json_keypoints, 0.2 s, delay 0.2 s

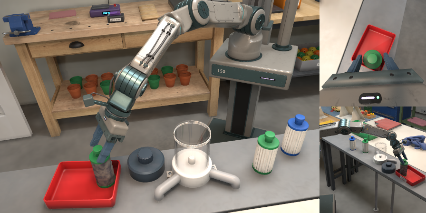R 846 -229 135, 45 -34 -83, -58 -81 2, 62. Camera 1222 202 650, -71 -41 -57, -46 89 -6
{"arm": {"points": [792.5, -188.1, 234.3, 870.2, -195.7, 134.3, 822.6, -262.6, 136.2]}}

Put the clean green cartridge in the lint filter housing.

{"arm": {"points": [788.0, -180.9, 298.5, 865.1, -187.2, 198.0, 818.1, -254.5, 199.8]}}
